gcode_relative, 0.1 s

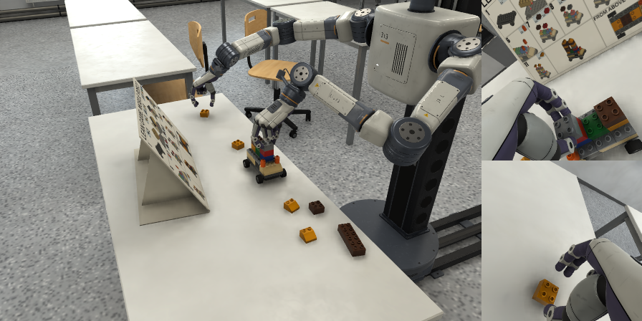R 642 -450 817, 0 0 -100, 85 -53 0, 48, tips 15 15 124, 24 78 125, 6 78 125, -10 40 66, -22 39 60. L 605 42 877, 2 -4 -100, -100 -3 -2, 26, tips 15 -25 124, 24 -66 126, 6 -66 125, -10 -43 56, -22 -41 51. Base. Camera 1066 959 1455, -32 -78 -53, -92 39 -2

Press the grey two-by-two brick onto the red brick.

T1 G91 G1 X0.0 Y0.0 Z0.0 A0.0 B0.0 C0.0 S47.5
T2 G91 G1 X0.1 Y-0.1 Z0.8 A0.0 B0.0 C0.0 S27.2
T2 M100 (thumb) -0.5 6.4 1.1
T2 M100 (index) 0.4 -4.2 0.6
T2 M100 (middle) 0.1 -3.6 0.6
